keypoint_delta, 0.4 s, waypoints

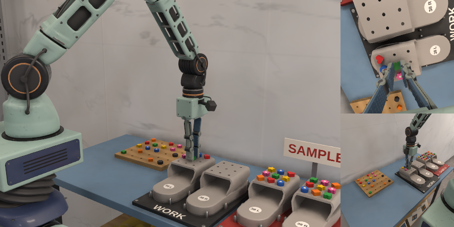R 68 426 1152, 0 100 -1, -61 0 -80, 17. Base. Camera 536, 0 25 97, 100 1 0

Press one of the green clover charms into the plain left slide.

R500501500509500512491500488 B500500500
